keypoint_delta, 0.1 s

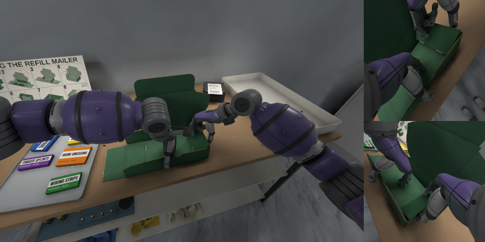R 64 415 371, -17 97 -15, -73 -2 69, 38, tips 10 4 124, 16 71 124, 6 44 73, -10 40 65. L -44 443 294, -4 93 -36, -13 -36 -93, 69, tips 15 -5 124, 21 -89 125, 4 -89 125, -12 -89 121. Base. Head -4 42. Camera 475, 0 67 74, 100 0 0

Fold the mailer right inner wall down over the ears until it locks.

R497503502476499527531501474t506535496i502477493m500500497r500500497 L500514503497489481499505502t500500500i503474494m500500500r500500500 B500500500
